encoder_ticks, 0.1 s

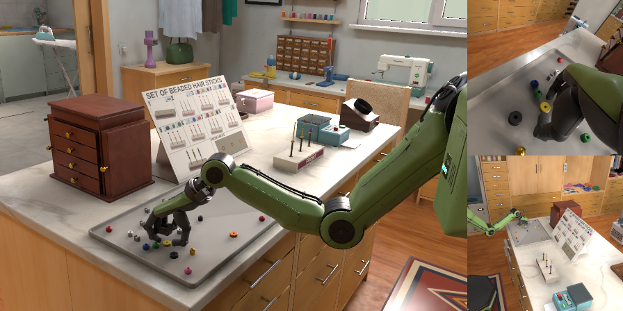R joints 32 -5 81 -75 9, 655 -89 3, 1 17 -98, 100 -7 0, 15, tips 17 26 106, 17 68 108, 6 44 74, -10 40 66. Torso joints 710. Base. Camera 320 679 551, 22 -91 -36, -97 -25 4
2415,1986,2970,1190,2150,15,17,26,106,17,68,108,6,44,74,-10,40,66,710,0,0,2048

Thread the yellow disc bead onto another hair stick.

2414,1986,2962,1199,2149,15,17,26,107,17,68,108,6,44,74,-10,40,65,710,0,0,2048
